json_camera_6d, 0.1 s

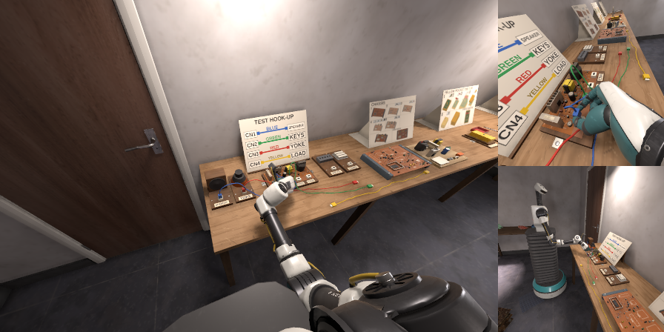R 151 73 839, -24 3 97, 95 -21 24, 5, tips 16 33 124, 16 61 126, 6 46 62, -10 43 56, -22 42 50. Base. Head -20 42. Camera 694, 0 -73 -68
{"arm": {"position": [0.151, 0.073, 0.839], "rotation": [-0.208, -0.978, -0.023, 0.949, -0.207, 0.239], "gripper": 0.005, "thumb": [0.016, 0.033, 0.124], "index": [0.016, 0.061, 0.126], "middle": [0.006, 0.046, 0.062], "ring": [-0.010, 0.043, 0.056], "little": [-0.022, 0.042, 0.050]}, "base": [0.000, 0.000, 0.000], "head": [-0.348, 0.734]}

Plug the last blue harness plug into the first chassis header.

{"arm": {"position": [0.151, 0.077, 0.843], "rotation": [-0.209, -0.978, -0.027, 0.949, -0.209, 0.237], "gripper": 0.000, "thumb": [0.017, 0.043, 0.121], "index": [0.018, 0.049, 0.122], "middle": [0.006, 0.046, 0.062], "ring": [-0.011, 0.042, 0.056], "little": [-0.022, 0.042, 0.050]}, "base": [0.000, 0.000, 0.000], "head": [-0.347, 0.733]}
